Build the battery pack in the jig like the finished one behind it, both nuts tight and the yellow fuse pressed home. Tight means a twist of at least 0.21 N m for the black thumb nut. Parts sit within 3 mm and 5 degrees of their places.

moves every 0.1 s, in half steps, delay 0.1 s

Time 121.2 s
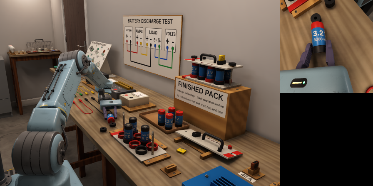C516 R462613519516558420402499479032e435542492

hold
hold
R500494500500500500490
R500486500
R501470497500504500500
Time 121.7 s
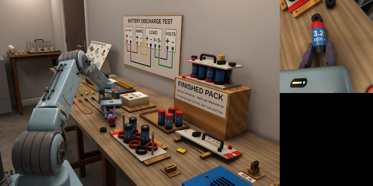C516 R462612519516558420402499479031e436541491

R503458491506510501500
R513446472518526502500
R523440454532544501500
R533432438543562496500
R538432430549572492500e526380390
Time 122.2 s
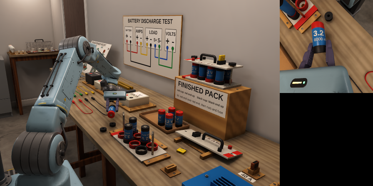C516 R466599511497571429400500504031e440527483

R543432424551578483500e509384375
R545438423550578477500e495396367
R550448422544578469500
R553454420540578462500
R550466427531572460500
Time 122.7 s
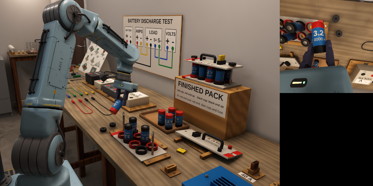C516 R479583490481596480429501571031e442498449

R548478431524564460500
R545486437518558462500
R538492442510552465500
R535498448505548468500
R534502449505546468500
